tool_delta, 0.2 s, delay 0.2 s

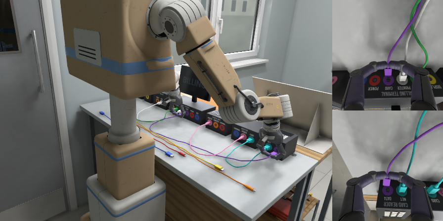R 436 540 899, 21 96 16, -66 1 75, 1, tips 0 -10 130, 0 8 131. L 81 540 1310, 19 97 18, -66 -1 75, 1, tips 0 10 130, 0 -7 131. Base. Camera 1373, 1 36 93, 100 -2 0

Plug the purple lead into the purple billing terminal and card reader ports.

R498500500500500500499t500502499i500496498 L498501500500500500499t500498499i500504498 B500500500
